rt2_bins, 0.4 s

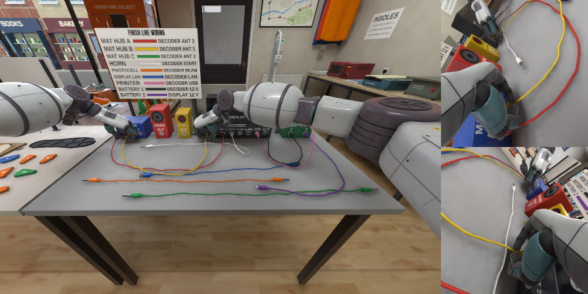R 922 76 24, 30 -1 -95, 14 99 4, 0, tips 24 45 134, 27 69 136, 9 54 93. L 919 476 23, 30 5 -95, -13 99 2, 0, tips 24 -46 134, 27 -71 135, 9 -54 93. Base. Head 0 33. Camera 266 0 398, 84 0 -55, 0 -100 0

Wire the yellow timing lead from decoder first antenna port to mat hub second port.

0 136 129 129 128 128 128 255 131 140 121 131 116 121 128 128 123 137 128 128 128 128 128 255 130 116 121 130 140 121 128 128 124 128 128 128 128 128
